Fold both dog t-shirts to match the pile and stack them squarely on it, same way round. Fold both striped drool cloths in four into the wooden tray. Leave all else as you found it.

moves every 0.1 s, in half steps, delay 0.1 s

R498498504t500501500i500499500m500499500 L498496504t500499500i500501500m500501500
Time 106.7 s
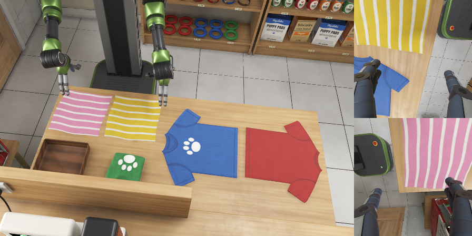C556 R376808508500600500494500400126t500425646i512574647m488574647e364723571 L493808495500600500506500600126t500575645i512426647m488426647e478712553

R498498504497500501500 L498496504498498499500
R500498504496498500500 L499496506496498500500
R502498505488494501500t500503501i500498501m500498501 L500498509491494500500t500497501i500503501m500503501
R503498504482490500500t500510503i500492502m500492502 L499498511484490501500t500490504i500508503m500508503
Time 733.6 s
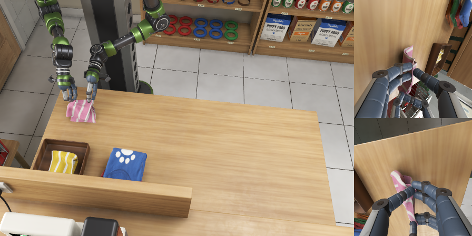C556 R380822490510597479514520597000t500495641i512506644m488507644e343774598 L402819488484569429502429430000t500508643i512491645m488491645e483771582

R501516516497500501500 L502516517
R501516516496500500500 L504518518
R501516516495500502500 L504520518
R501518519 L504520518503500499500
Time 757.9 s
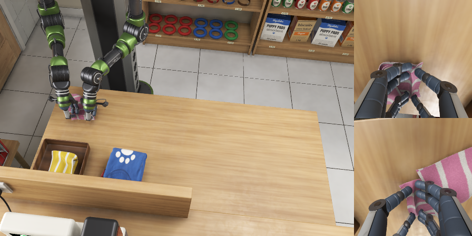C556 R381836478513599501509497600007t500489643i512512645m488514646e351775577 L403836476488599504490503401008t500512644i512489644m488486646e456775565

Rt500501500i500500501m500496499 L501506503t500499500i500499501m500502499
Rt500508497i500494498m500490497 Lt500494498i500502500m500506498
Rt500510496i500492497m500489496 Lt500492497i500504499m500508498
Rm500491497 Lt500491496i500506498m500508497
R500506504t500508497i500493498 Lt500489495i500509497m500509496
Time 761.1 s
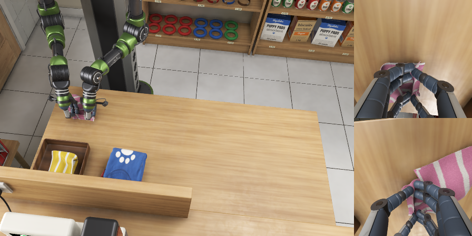C556 R381834478513599502510497600000t500493642i512510644m488508645e351775577 L403834476488599504490503401000t500505642i512495643m488492645e456775565

R498472499496500500500 L502472496
R499468497495500502500 L502468496496500500500
R499466497495500502500 L502464496496498500500
R499464497495500502500 L502464496494498499500
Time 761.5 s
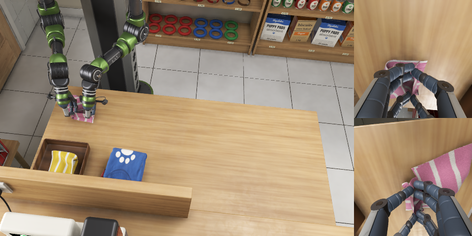C556 R381830477512599500510499600000t500493642i512510644m488508645e351775578 L403830475488599503490502401000t500505642i512495643m488492645e457775565

R499464497 L502464496
R499466497496500500500 L502466496493500501500
R499468497496500500500 L502468496
R499472497496502500500 L501474498496500500500
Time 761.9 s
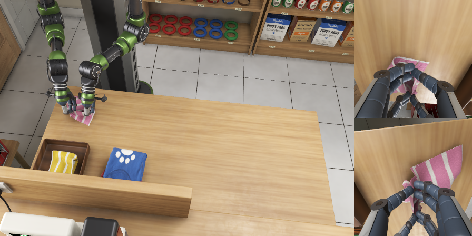C556 R381825476512599497510501600000t500493642i512510644m488508645e351775578 L403825475488599500490498400000t500505642i512495643m488492645e457775566

R498478499 L501478498
R498484499497500501500
L502490501
L502494501
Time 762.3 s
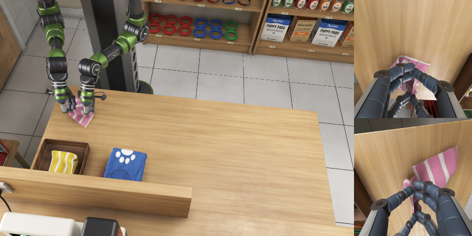C556 R381822476512599496510503599000t500493642i512510644m488508645e351775578 L403822474488599498490497400000t500505642i512495644m488492645e457775566

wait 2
R499500502 L502500501
R499502502 L502502501
R499506502501500498500 L502506501
R498510504 L501510503501500498500
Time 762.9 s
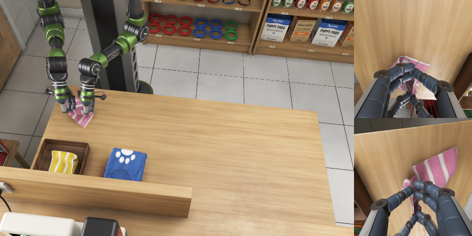C556 R381822476512599495510503599000t500493642i512510644m488508645e351775578 L403822474488599498490497401000t500505642i512495644m488492645e457775566

R498514504500500496500 L501514503
R498518504 L501518503502500496500
R498522504500500496500 L501522503502500496500
R498524504500500496500 L501524503503500495500
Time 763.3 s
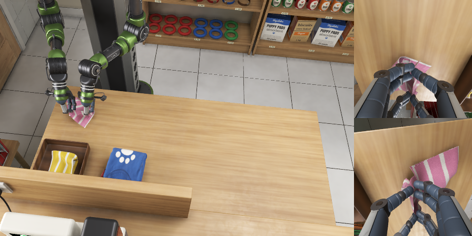C556 R381824476513599496510503599000t500493642i512510644m488508645e351775579 L403824474488599499490498400000t500505642i512495644m488492645e457775566

R498526504501500494500 L501524503503500495500
R498526504 L501526503503500495500
R498528504503500495500 L501526503503500495500
R498526504503500495500 L501526503503500495500
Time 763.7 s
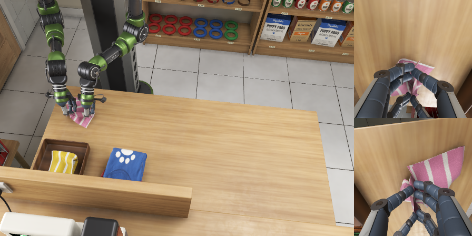C556 R381828476516599496510502600000t500493642i512510644m488508645e351775579 L403828475491600501490500400000t500505642i512495643m488492645e456775565

R498526504 L503524504505500496500
R498524504501500494500 L503524504505500496500
R498520504 L503522504
R498518504 L501518503502500496500
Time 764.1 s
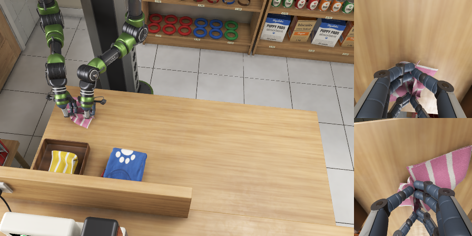C556 R381832476519598497510501600000t500493642i512510644m488508645e351775579 L403832475493600503490502400000t500505642i512495643m488492645e455775563

R498514504501500498500 L501514503
R498510504501500498500
L502506501501500498500
hold
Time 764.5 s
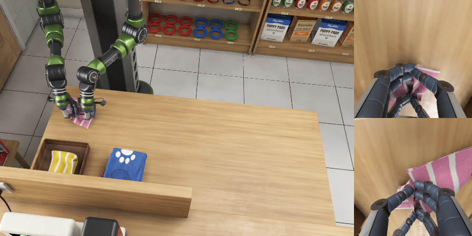C556 R381834477520598498510500600000t500493642i512510644m488508645e350775579 L403834475494600503490503401000t500505642i512495644m488493645e455775563

R499502502 Lt500492496i500506498m500508497
Lt500502501i500497501m500499500
L503502504t500509503i500492503m500494502
Lt500510504i500491503m500493502
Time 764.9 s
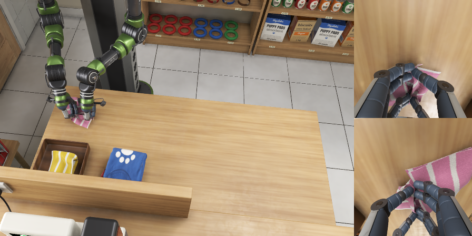C556 R381835477521598498510500600000t500493642i512510644m488508645e350775579 L403834475495600504490503401000t500506642i512494644m488492645e455775563

Lt500510503m500494502
Lt500508501i500492501m500492501
Lt500506500i500496500m500492501
Ri500489496 Lt500504500m500496500
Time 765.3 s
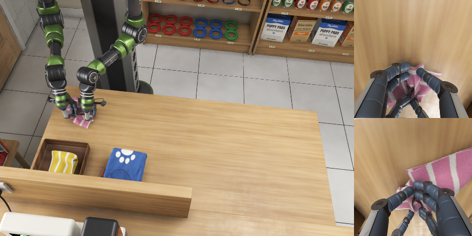C556 R381835477521598498510500600000t500494642i512509644m488507645e350775579 L403835475495600504490504401015t500517646i512485647m488485647e455775563

Lt500501500m500500499
Lt500502500i500497500m500499500
Rm500488495 Lm500498500
Lt500504500i500495500m500496500
Rt500513494 Lm500496500
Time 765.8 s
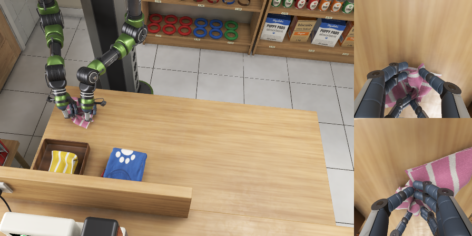C556 R381835477521598498510500600000t500494642i512508644m488507645e350775579 L403835475495600504490504401023t500521645i512481647m488481646e455775563

hold
Ri500489495
Lt500502500i500498500m500498500
Ri500488495
Lm500498500
Rt500514493 L500496500i500499500
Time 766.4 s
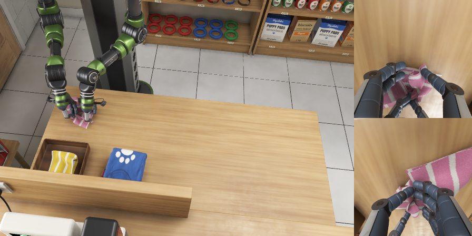C556 R381835477521598498510500600000t500494642i512508645m488507645e350775579 L403835475495600504490503401032t500525646i512476647m488477646e455775563

L500492500t500501500i500499500
L500488500
L501484503
L501484503
L501486503
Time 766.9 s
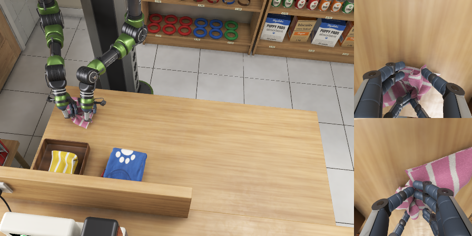C556 R381835477521598498510500600000t500494642i512508645m488507645e350775579 L403834475495600504490503401034t500526646i512475647m488476646e455775563

L499490502
hold
hold
hold
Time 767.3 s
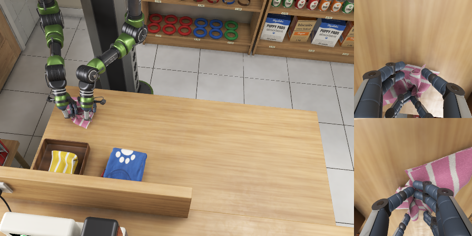C556 R381835477521598498510500600000t500494642i512508645m488507645e350775579 L403832475495600504490503401034t500526646i512475647m488476646e455775563

R500500500 L500496500
R498500499 L501492498
R497500496 L501486498
R494500495 L500480496
R493500492500502500500 L500478496
